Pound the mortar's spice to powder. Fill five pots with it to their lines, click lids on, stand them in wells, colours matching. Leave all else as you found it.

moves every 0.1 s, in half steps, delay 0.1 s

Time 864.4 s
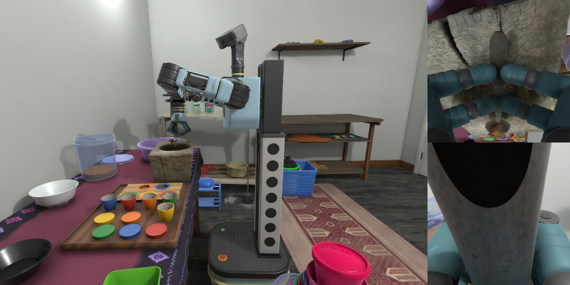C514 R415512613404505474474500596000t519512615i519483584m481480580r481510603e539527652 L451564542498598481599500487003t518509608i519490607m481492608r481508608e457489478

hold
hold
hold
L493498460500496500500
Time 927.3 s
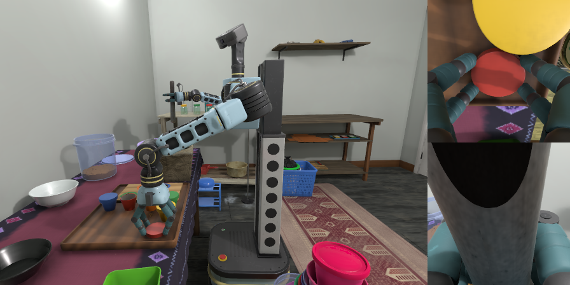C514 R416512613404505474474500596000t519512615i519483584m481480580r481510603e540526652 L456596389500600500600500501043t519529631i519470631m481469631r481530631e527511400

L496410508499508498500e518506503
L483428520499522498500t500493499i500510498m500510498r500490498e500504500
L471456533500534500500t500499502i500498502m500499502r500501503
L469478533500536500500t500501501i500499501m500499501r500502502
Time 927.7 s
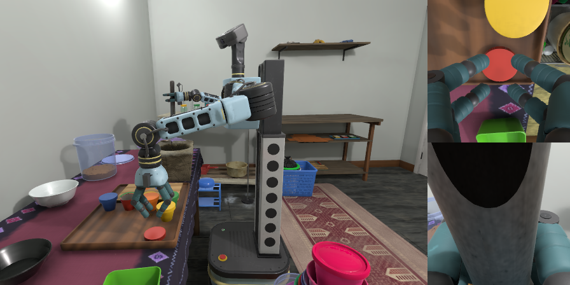C514 R416512613404505474474500596000t519512615i519483584m481480580r481510603e540526652 L455583391500600500600500494017t519518629i519485628m481484628r481516628e529512400

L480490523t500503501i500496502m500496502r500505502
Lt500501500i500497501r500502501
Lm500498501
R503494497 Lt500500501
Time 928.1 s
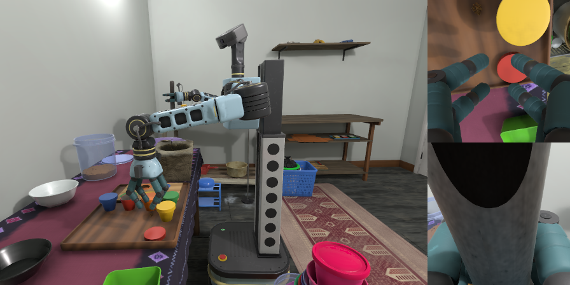C514 R415512613404505474474500596000t519512615i519483584m481480580r481510603e540526652 L451581394500600500598500481022t519520630i519482630m481482630r481519630e526511400

R504492499 Lt500504501i500495501m500495501r500504501
L504502494500498500500t500515501i500484501m500484501r500516501
L507506489500494500500t500517500i500482500m500482500r500518500
L512510484500492500500m500485500
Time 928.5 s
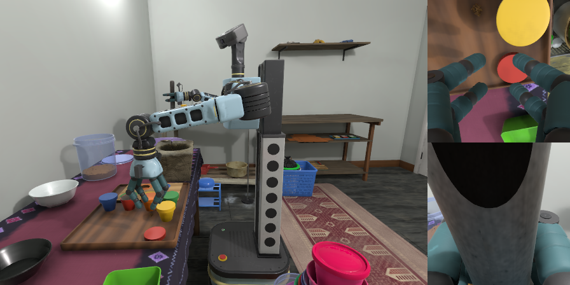C514 R416512614404505474474500596000t519512615i519483584m481480580r481510603e540526652 L451581394500600500598500481038t519528632i519473631m481474631r481526632e526511400

L515514481500490500500i500492500
L514514479500488500500i500497500
L514514479500488500500
L514514479501488502500
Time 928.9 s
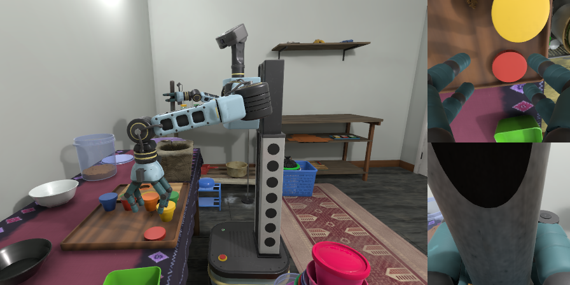C514 R416512614404505474474500596000t519512615i519483584m481480580r481510603e540526652 L453583391500600500599500487059t519537631i519463631m481463631r481537631e527511400

L514514479501488502500
R503494497 L516516478500488500500
L516516478500486500500
L514514479500488500500
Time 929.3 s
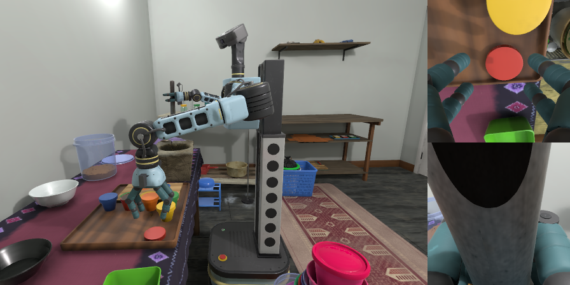C514 R416512614404505474474500596000t519512615i519483584m481480580r481510603e540526652 L455586388500600500600500494059t519537631i519463631m481462631r481538631e528511400

L513512481500488500500
L510508484
L508506491
hold
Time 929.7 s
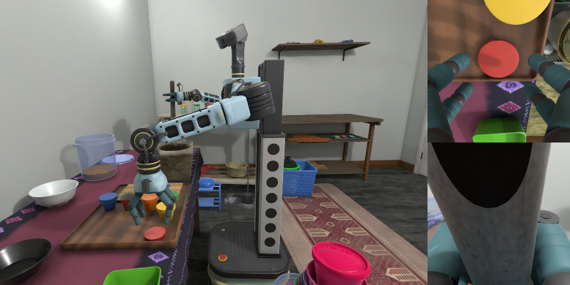C514 R416512614404505474474500596000t519512615i519483584m481480580r481510603e540526652 L456588385500600500600500500059t519537631i519463631m481462631r481538631e528511400

hold
hold
L502520499
L502542499
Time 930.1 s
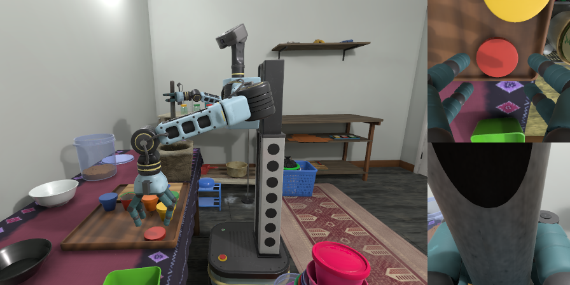C514 R416512614404505474474500596000t519512615i519483584m481480580r481510603e540526652 L456589385500600500600500500059t519537631i519463631m481462631r481538631e528511400

L502560499
L502562499
L504544499
L504524499
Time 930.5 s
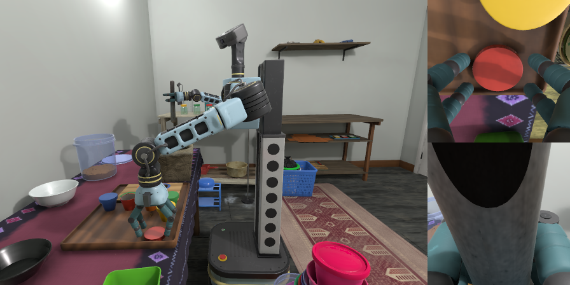C514 R416512613404505474474500596000t519512615i519483584m481480580r481510603e540526652 L456598385500600500600500501059t519537631i519463631m481462631r481538631e524511400

hold
hold
hold
hold
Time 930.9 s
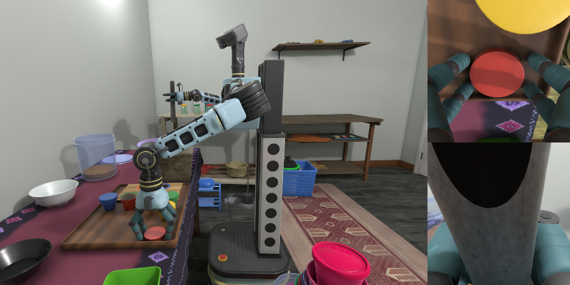C514 R416512614404505474474500596000t519512615i519483584m481480580r481510603e540526652 L456599385500600500600500501059t519537631i519463631m481462631r481538631e524511400

Lt500488500i500512500m500512500r500488500
hold
Lt500488500i500512500m500512500r500488500
Lt500499500i500502500m500501500r500498500
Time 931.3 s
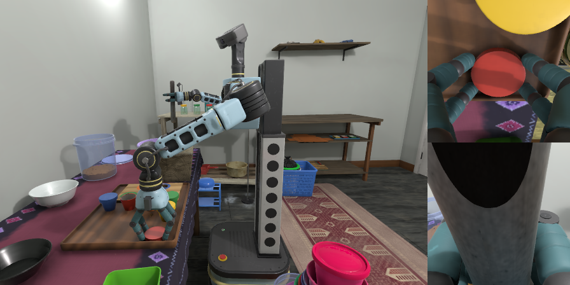C514 R416512614404505474474500596000t519512615i519483584m481480580r481510603e540526652 L456599385500600500600500501045t519530632i519468631m481468632r481530631e524511400

Lt500497499i500506499m500507499r500495499
Lt500493498i500512497m500512497r500489497
Lt500491498i500515497m500515497r500486497
Li500514497
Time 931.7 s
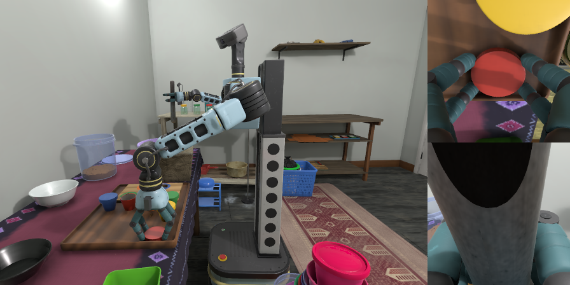C514 R416512614404505474474500596000t519512615i519483584m481480580r481510603e540526652 L456599385500600500600500500044t519529631i519469631m481469631r481530631e524511400

Lm500514497
hold
hold
hold
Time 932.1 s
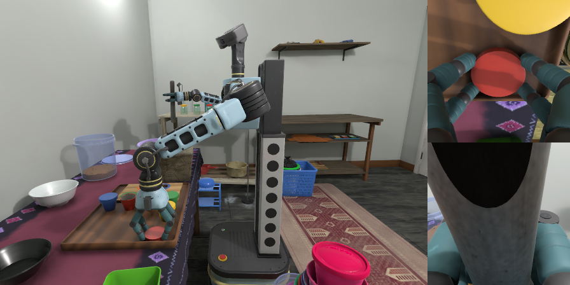C514 R416512614404505474474500596000t519512615i519483584m481480580r481510603e540526652 L456599385500600500600500500044t519529631i519469631m481470631r481530631e524511400

hold
hold
L504496499
L504486499
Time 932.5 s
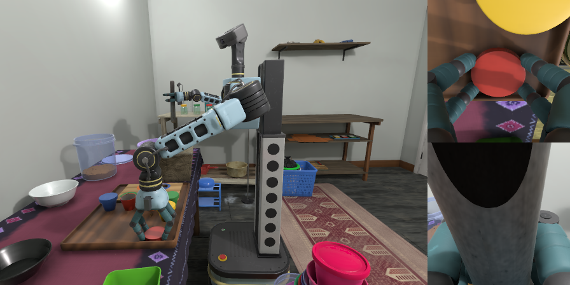C514 R416512614404505474474500596000t519512615i519483584m481480580r481510603e540526652 L456599385500600500600500500044t519529631i519469631m481470631r481530631e524511400

L503476501
L501466510
L502468514
L501476510
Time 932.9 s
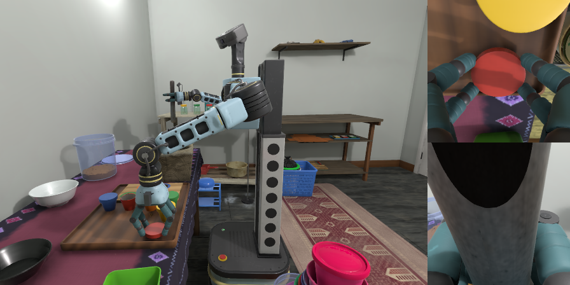C514 R416512613404505474474500596000t519512615i519483584m481480580r481510603e540526652 L456594386500600500600500500044t519529631i519469631m481470631r481530631e527511400

hold
hold
hold
hold
L502464499
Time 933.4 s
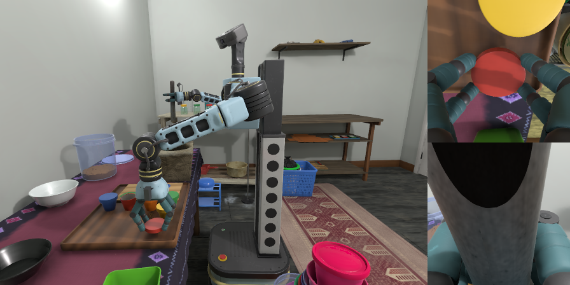C514 R416512614404505474474500596000t519512615i519483584m481480580r481510603e540526652 L456593387500600500600500501044t519529631i519469631m481470631r481530631e527511400

L501434502500502500500e518508503
R503494497 L490426514500514500500e511504501
L479442528500526500500
L467466540502538499500
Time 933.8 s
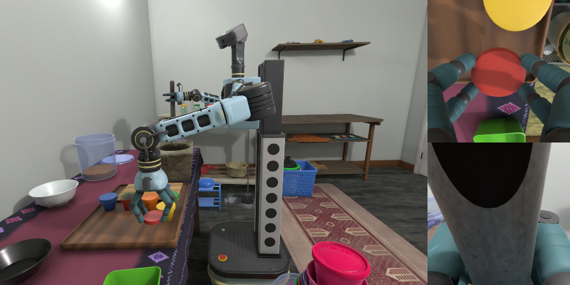C514 R416512613404505474474500596000t519512615i519483584m481480580r481510603e540526652 L455584388500600500600500497044t519529631i519469631m481470631r481530631e529512400

L460482544502544499500
L458490547502546499500
L459492549501548502500
L459494549501548502500
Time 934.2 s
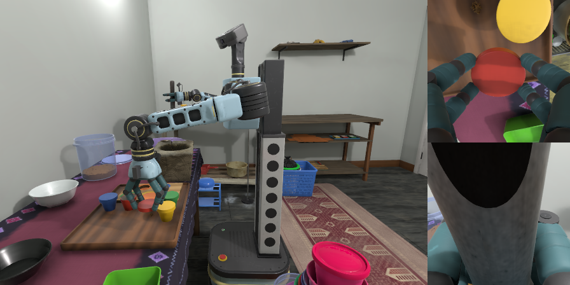C514 R416512613404505474474500596000t519512615i519483584m481480580r481510603e540526652 L449581395501600500596499472044t519529631i519469631m481470631r481530631e523511400

L459494549501548502500
L459494549500548500500
L459494549500548500500
L459494549501548502500
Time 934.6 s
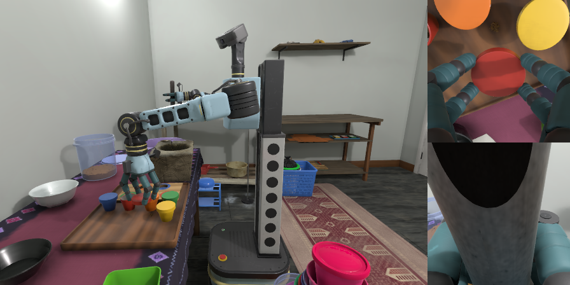C514 R416512613404505474474500596000t519512615i519483584m481480580r481510603e540527652 L441580404500600500585500447044t519529631i519469631m481470631r481530631e516510400

L458494547503548501500
L458494547503546501500
L458492547500546500500
L459492549500548500500
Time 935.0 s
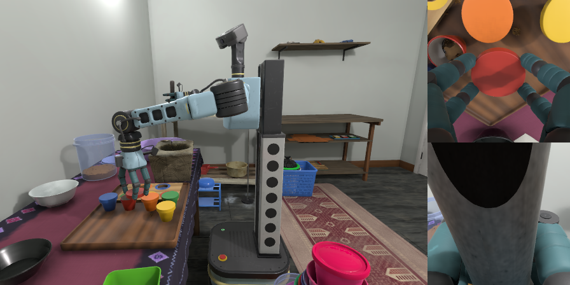C514 R416512613404505474474500596000t519512615i519483584m481480580r481510603e540527652 L434579412500600500568500426044t519529631i519469631m481470631r481530631e508509401

L459492549501548502500
L459494549501548502500
L462494546501544502500
L473496534500532500500
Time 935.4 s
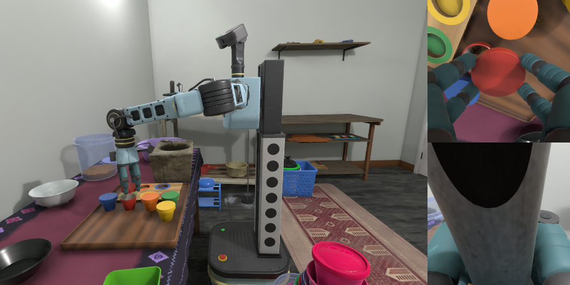C514 R416512614404505474474500596000t519512615i519483584m481480580r481510603e540527652 L427578420500600500545500411044t519529631i519469631m481470631r481530631e500509404

Le475494508
hold
L502498499501502502500
hold
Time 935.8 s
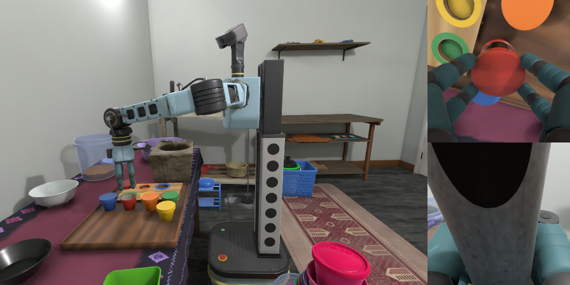C514 R416512614404505474474500596000t519512615i519483584m481480580r481510603e540526652 L424578423500600500535500406044t519529631i519469631m481470631r481530631e497508405

hold
L503522497
L501544497
L501554497
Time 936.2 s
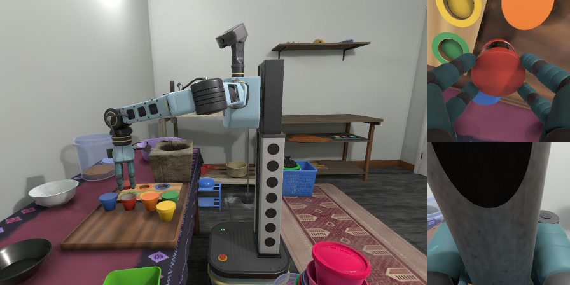C514 R416512614404505474474500596000t519512615i519483584m481480580r481510603e540526652 L424579423500600500535500406044t519529631i519469631m481470631r481530631e497508405

L501546497
L501534497
L504526499
L504520499
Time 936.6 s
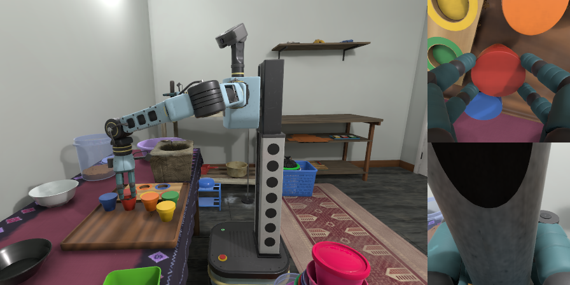C514 R416512614404505474474500596000t519512615i519483584m481480580r481510603e540526652 L423587423500600500535500406044t519529631i519469631m481470631r481530631e495510406

L504518499
hold
hold
L503502497
